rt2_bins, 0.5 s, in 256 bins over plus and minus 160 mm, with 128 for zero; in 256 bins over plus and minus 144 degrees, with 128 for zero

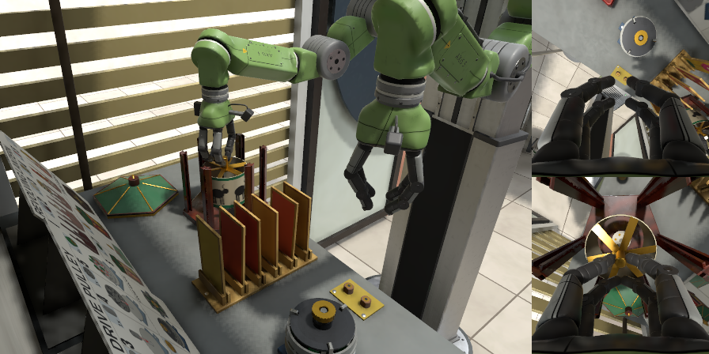R 532 -167 153, 0 -1 -100, 72 69 -1, 11, tips 18 -13 147, 18 14 147, -18 7 144, -18 -6 144. L 454 299 285, 0 0 -100, 71 -70 0, 15, tips 18 16 147, 18 -15 146, -18 -15 147, -18 15 147. Base. Camera 841 677 610, -40 -77 -50, -89 46 1

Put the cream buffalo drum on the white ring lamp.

0 128 128 142 128 128 128 215 128 123 129 128 135 129 128 134 129 128 122 129 128 128 128 128 128 128 223 128 128 128 128 128 128 128 128 128 128 128 128 128 128 128
